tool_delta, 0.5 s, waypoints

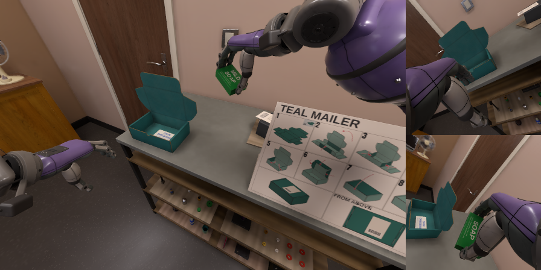R 72 140 403, -18 93 33, -45 -38 81, 75, tips 15 3 124, 21 93 126, 4 94 125, -13 94 122. L -274 328 246, 7 97 25, -27 26 -93, 79, tips 15 0 124, 21 -94 125, 4 -94 125, -12 -95 122. Base. Head -14 40. Camera 1312, 0 64 77, 100 0 0

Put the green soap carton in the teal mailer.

R500500500500500500485t501517500i500490501m500495500r500497500 L500500500t500500500i500501500m500500500r500500500 B553562483
